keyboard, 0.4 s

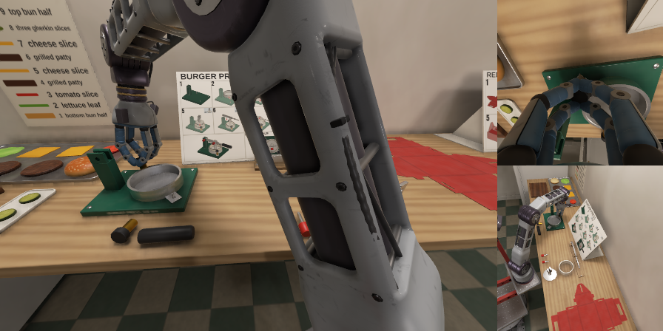R -292 225 412, -12 98 -13, 99 11 -8, 0, tips 19 -5 146, 18 4 143, -18 5 146, -18 -6 147. Base. Head -21 31. Camera 291, 0 51 86, 100 0 0

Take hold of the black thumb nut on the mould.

> a1 k2 e24 l4 thumb 0 -1 0 index 0 2 2
